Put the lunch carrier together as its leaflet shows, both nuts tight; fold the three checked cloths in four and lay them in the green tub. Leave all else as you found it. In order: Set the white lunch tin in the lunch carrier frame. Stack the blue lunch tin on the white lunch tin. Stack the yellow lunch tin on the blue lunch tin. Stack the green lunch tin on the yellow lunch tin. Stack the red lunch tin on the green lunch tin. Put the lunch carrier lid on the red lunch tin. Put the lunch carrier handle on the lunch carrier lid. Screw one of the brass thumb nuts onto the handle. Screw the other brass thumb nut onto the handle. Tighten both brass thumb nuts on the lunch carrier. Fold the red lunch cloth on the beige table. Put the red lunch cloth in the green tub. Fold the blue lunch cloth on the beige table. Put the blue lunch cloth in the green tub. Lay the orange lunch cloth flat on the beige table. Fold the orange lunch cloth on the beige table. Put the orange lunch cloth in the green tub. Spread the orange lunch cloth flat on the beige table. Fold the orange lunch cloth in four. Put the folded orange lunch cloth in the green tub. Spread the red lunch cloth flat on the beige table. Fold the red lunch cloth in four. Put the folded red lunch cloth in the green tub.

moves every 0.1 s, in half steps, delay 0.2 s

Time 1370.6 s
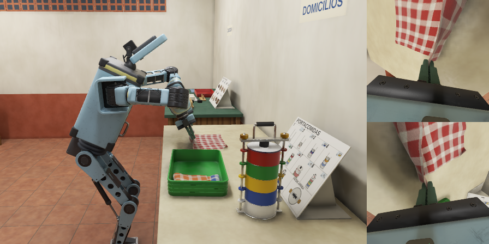C514 R511619643545588486589455506002e492550577 L507619711543589513410544494002e472541774

R466524497500500496500 L466526497500500496500
R464524498500500496500e503516510 L466526497500500496500
R466526499500500496500 L468526499
R470522497500500496500 L472524499500500498500
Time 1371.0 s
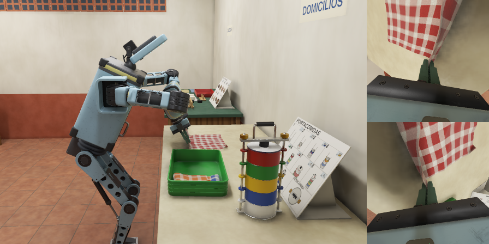C514 R503626642548587486588452506002e492555579 L498626710547587513412548494002e473547773

R474518497 L474520497500500496500
R482512498500500498500 L482514498
R490508499 L490508499
R496504502 L496504500
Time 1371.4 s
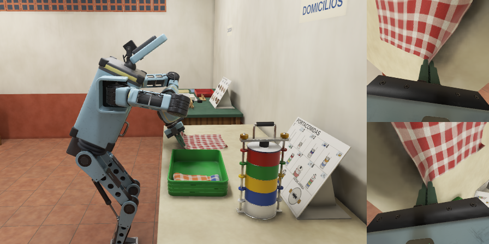C514 R498630642550586486587450506002e492558580 L493630710549586514413550494002e474550772

L498502500
R500500500
hold
hold
